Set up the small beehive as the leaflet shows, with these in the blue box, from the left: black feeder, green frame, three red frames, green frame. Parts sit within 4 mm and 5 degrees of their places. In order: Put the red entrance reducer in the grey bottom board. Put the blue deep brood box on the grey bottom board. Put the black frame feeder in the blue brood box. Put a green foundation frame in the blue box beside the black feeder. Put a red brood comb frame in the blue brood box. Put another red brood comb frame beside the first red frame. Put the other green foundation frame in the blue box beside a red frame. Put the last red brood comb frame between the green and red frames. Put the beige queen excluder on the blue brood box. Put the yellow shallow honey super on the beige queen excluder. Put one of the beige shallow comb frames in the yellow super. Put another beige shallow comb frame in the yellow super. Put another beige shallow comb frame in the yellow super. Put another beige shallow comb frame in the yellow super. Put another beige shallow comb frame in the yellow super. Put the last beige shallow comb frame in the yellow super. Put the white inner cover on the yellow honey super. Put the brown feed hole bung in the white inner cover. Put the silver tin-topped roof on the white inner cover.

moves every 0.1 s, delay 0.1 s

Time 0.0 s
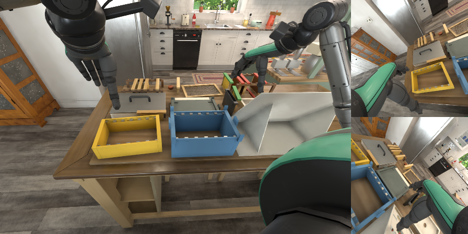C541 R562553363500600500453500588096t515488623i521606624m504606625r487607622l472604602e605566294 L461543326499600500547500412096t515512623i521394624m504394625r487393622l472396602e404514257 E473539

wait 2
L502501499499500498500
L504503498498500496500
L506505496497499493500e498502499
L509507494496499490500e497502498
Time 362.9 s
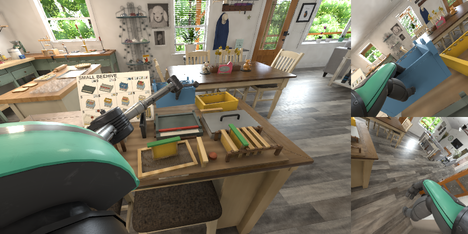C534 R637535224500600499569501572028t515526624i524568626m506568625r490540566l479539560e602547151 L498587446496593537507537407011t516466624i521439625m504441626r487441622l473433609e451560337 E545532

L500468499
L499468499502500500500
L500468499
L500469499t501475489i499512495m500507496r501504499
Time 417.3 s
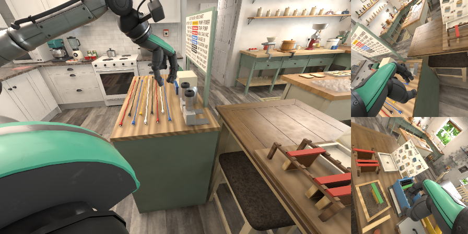C534 R636535224499600500569501572028t515526624i524568626m506568625r490540566l479539560e602547152 L490535361500600500432500427025t515474625i524433626m507433626r490460566l479461559e403516307 E545532

B501493550
B501493545
B500494540
B500495534
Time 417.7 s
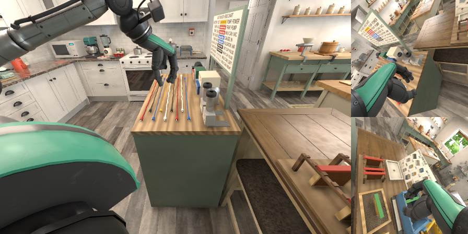C534 R637535224500600499569501572028t515526624i524568626m506568625r490540566l479539560e602547152 L490535361500600500432500427025t515474625i524433626m507433626r490460566l479461559e403516307 E545532

B501496528
B500497522
B500498516
B500499510
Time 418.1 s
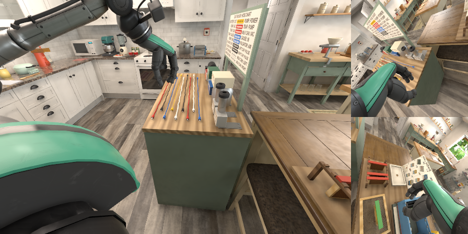C534 R637535224500600500569501572028t515526624i524568626m506568625r490540566l479539560e602547152 L490535361500600500432500427025t515474625i524433626m507433626r490460566l479461559e403516307 E545532

B500499505
hold
hold
hold
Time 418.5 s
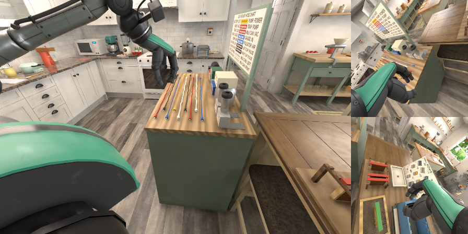C534 R637535224500600500569501572028t515526624i524568626m506568625r490540566l479539560e602547152 L490535361500600500432500427025t515474625i524433626m507433626r490460566l479461559e403516307 E545532

hold
E495500
E477500
E449500
E416500
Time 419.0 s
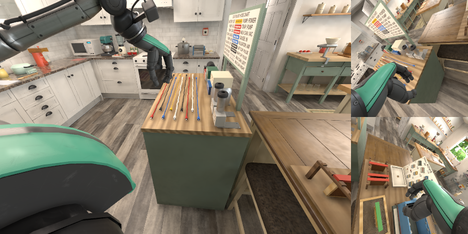C534 R637535235500600500563501578028t515526624i524568626m506568625r490540566l479539560e608547160 L479535359500600500438500422025t515474625i524433626m507433626r490460566l479461559e397516299 E540532

E386500
E363500
E349500
E344500
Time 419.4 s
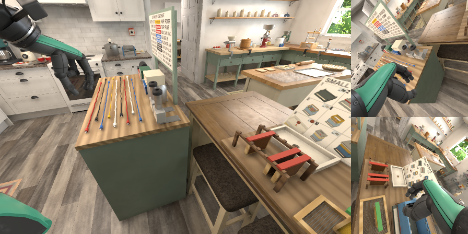C534 R614534304500600499514501599028t515526624i524568626m506568625r490540566l479539560e628547225 L415535330500600500487500401025t515474625i524433626m507433626r490460566l479461559e376516235 E509532

E349500
E364500
E388500
E419500
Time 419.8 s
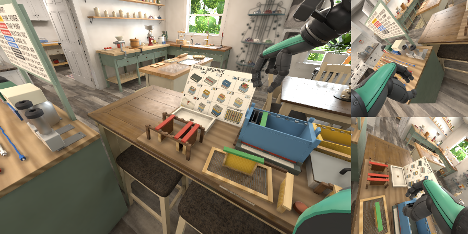C534 R550534356500600499454501589028t515526624i524568626m506568625r490540566l479539560e607547299 L373535262500600500546500411025t515474625i524433626m507433626r490460566l479461559e395516162 E474532

hold
hold
hold
hold
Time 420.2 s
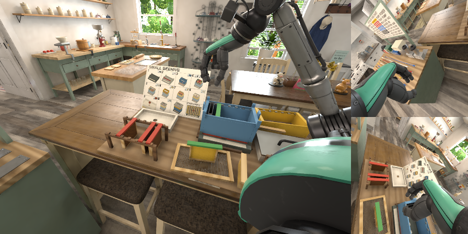C534 R530535362500600500441501581028t515526624i524568626m506568625r490540566l479539560e595547315 L369535242500600500560500420025t515474625i524433626m507433626r490460566l479461559e407516147 E465532

hold
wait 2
R490506502501498500500t500498500i500502500m500502500
R478514504501495499500
R467521507501493499500
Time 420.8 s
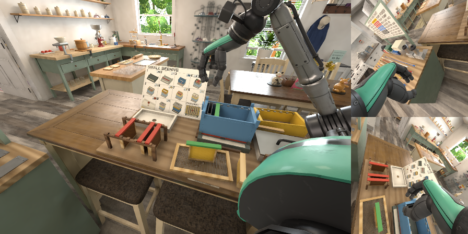C534 R527536363501600500439500579029t515525624i524569626m506569625r490540566l479539560e595546316 L369535242500600500560500420025t515474625i524433626m507433626r490460566l479461559e407516146 E464532

R460526509502491499500e492497508
R456528509503491499500
R454529509503490499500
R454529510503490499500
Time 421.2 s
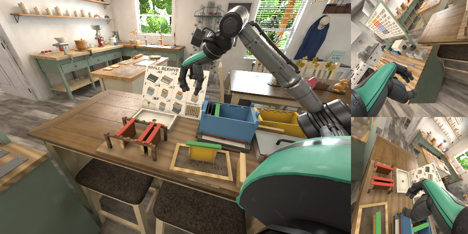C534 R509547366503600503429500571032t515524624i524570626m506570625r490540566l479539560e587550322 L369535242500600500560500420025t515474625i524433626m507433626r490460566l479461559e407516146 E464532

R454529509503490499500
R454529509503490499500
R455529509503490499500
R455529508503490500500
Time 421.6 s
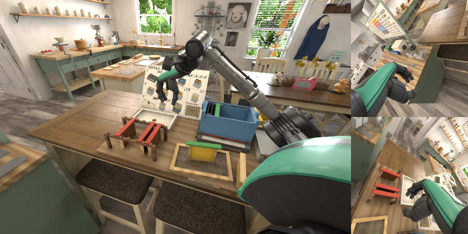C534 R490560370505600507419500559032t515524624i524570626m506570625r490540566l479539560e572558327 L369535242500600500560500420025t515474625i524433626m507433626r490460566l479461559e407516146 E464532

R455529509503490499500
R455529509503490499500
R455529509503491499500
R455529509503491499500
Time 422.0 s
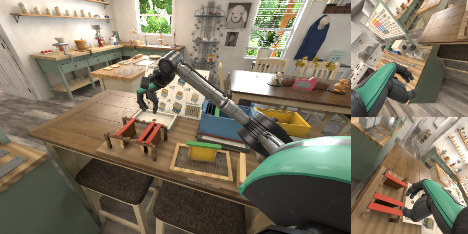C534 R470573374505599511412500547032t515524624i524570626m506570625r490540566l479539560e557564330 L369535242500600500560500420025t515474625i524433626m507433626r490460566l479461559e407516146 E464532

R455528509503490499500
R458526508503491500500
R463524507503492500500
R473518506503494500500
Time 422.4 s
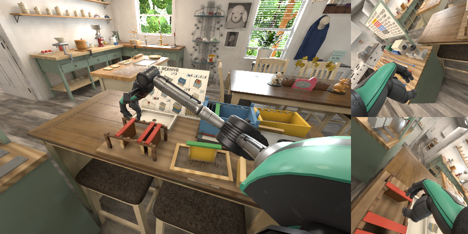C534 R452584378505599514406500534032t515524624i524570626m506570625r490540566l479539560e542566330 L369535242500600500560500420025t515474625i524433626m507433626r490460566l479461559e407516146 E464532

R482512504502496500500
R491505502501498500500
hold
hold
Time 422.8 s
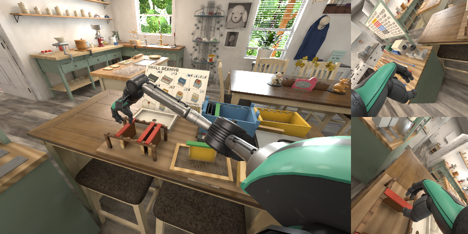C534 R445589379505599516404501529032t515524624i524570626m506570625r490540566l479539560e537566329 L369535242500600500560500420025t515474625i524433626m507433626r490460566l479461559e407516146 E464532

hold
R500500500
hold
R500500500
hold
R500501500
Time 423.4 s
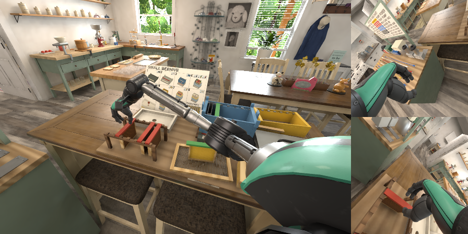C534 R445589379505599516404500529032t515524624i524570626m506570625r490540566l479539560e538566329 L369535242500600500560500420025t515474625i524433626m507433626r490460566l479461559e407516146 E464532

R500508501
R500516502
R500518502
R500515501
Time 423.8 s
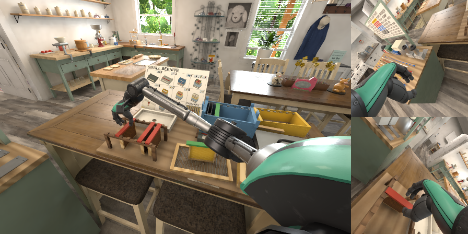C534 R445594380505599516404500529032t515524624i524570626m506570625r490540566l479539560e538568328 L369535242500600500560500420025t515474625i524433626m507433626r490460566l479461559e407516146 E464532

R500508500
R500503499
hold
hold
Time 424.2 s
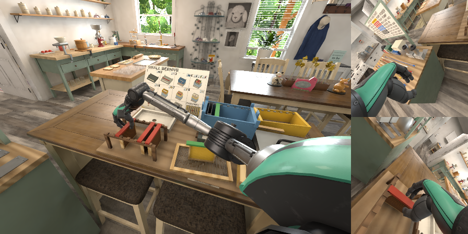C534 R445597380505599516404500529032t515524624i524570626m506570625r490540566l479539560e538569328 L369535242500600500560500420025t515474625i524433626m507433626r490460566l479461559e407516146 E464532

Rt500502500i500497500m500497500
Rt500508500i500494500m500492500
Rt500505500m500495500
Rt500504500i500494500m500495500
Rt500503500i500495500m500496500
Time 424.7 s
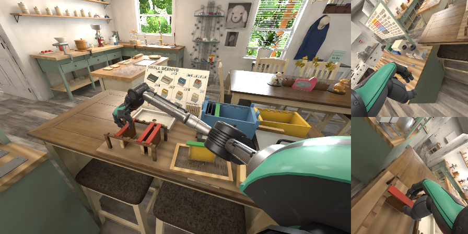C534 R445597380505599516404500529020t515529624i524564626m506564625r490540566l479539560e538569328 L369535242500600500560500420025t515474625i524433626m507433626r490460566l479461559e407516146 E464532

hold
Rt500501500i500499500
Rt500503499i500497499m500499499l500500499
Rt501508498i499495498m500497498r500500497l500500498
Rl501500497
Rt501509498i499495499m500496499r500500497
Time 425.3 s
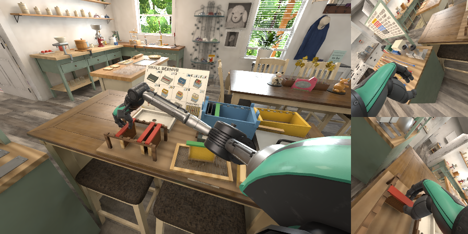C534 R445597380505599516404500529016t515530624i524561625m506562625r490540564l479539558e538569328 L369535242500600500560500420025t515474625i524433626m507433626r490460566l479461559e407516146 E464532

Rr500500497l501501497
Rr500500497
Rr500500497l500500498
Rr500500497l500500498
